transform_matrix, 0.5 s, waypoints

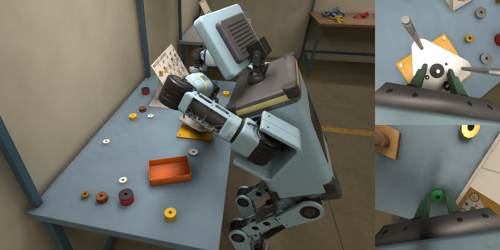R 540 -653 25, 0 -1 -100, 75 66 -1, 34. L 396 -140 88, 33 -28 -90, -65 -76 0, 49. Base. Camera 94 932 774, 26 -79 -56, -95 -31 -1
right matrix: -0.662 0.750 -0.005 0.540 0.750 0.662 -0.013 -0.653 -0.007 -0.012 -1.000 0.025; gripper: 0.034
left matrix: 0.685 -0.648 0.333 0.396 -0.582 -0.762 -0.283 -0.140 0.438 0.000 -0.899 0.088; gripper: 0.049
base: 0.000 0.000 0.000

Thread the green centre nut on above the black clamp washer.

right matrix: -0.871 0.491 -0.007 0.519 0.491 0.871 -0.011 -0.577 0.000 -0.013 -1.000 0.079; gripper: 0.024
left matrix: 0.804 -0.508 0.310 0.439 -0.476 -0.861 -0.175 -0.072 0.356 -0.007 -0.934 0.129; gripper: 0.052
